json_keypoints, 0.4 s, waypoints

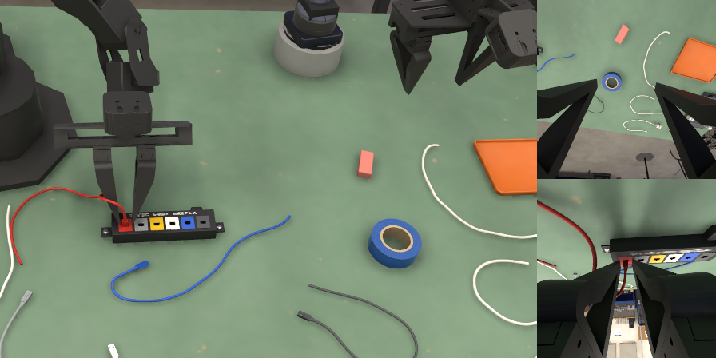R 256 -347 832, 62 -12 -77, 20 98 0, 14. L 288 -5 995, 4 2 -100, 1 100 2, 66. Camera 808 -504 1528, -59 35 -73, 37 92 15
{"right": {"points": [181.1, -332.5, 925.0, 252.6, -363.8, 832.3, 259.1, -330.8, 832.3]}, "left": {"points": [282.9, -7.2, 1115.2, 287.8, 38.2, 996.1, 287.3, -47.8, 994.4]}}

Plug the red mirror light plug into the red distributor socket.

{"right": {"points": [180.9, -332.1, 927.1, 252.0, -364.3, 834.5, 258.8, -331.6, 834.4]}, "left": {"points": [283.1, -7.3, 1115.9, 288.0, 38.2, 996.9, 287.6, -47.8, 995.1]}}
